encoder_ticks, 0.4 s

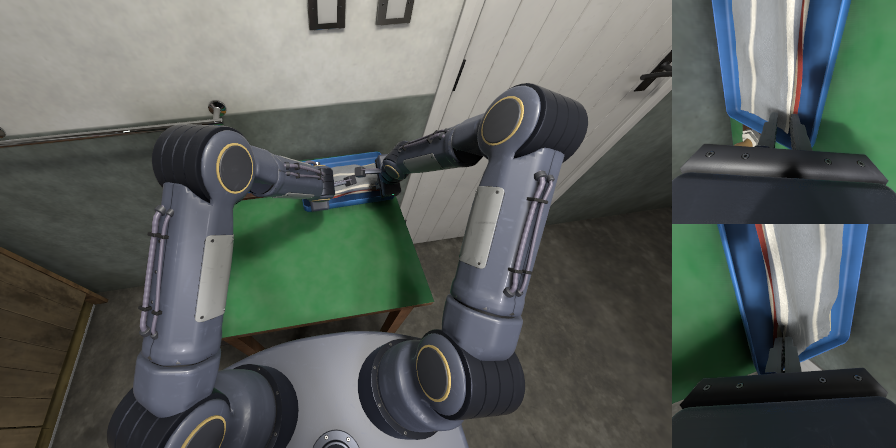R joints 4 45 -1 95 -56 17 -51, 605 -236 35, 46 1 -89, 89 2 46, 2. L joints -31 63 -5 86 -75 29 2, 597 -36 35, 56 1 -83, -83 -3 -56, 18. Torso joints 498. Base. Camera 44 -12 700, 55 -8 -83, -15 -99 0
2097,2564,2037,3124,1415,2244,1472,2,1691,2759,1986,3028,1195,2374,2076,18,498,0,0,2048

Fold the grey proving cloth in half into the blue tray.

2098,2564,2038,3123,1415,2246,1471,23,1692,2760,1987,3026,1197,2376,2073,22,498,0,0,2048
